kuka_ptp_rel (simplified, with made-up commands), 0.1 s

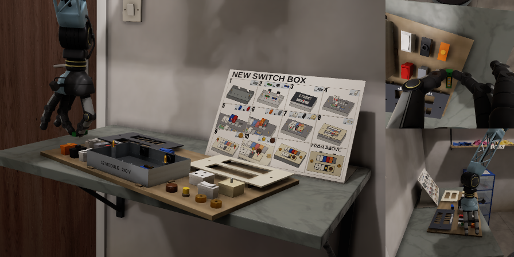R joints 26 43 31 111 -35 35 -63, 676 -16 78, 1 3 -100, 0 100 3, 10, tips 0 -19 175, 30 99 174, 0 15 177, -30 103 174. Torso joints 528. Camera -355 -970 374, 86 46 -20, 48 -88 4

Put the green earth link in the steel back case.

PTP_REL {A1 3.36, A2 -0.62, A3 2.24, A4 0.35, A5 -0.66, A6 1.43, A7 -6.76}
GRIP(0.0)
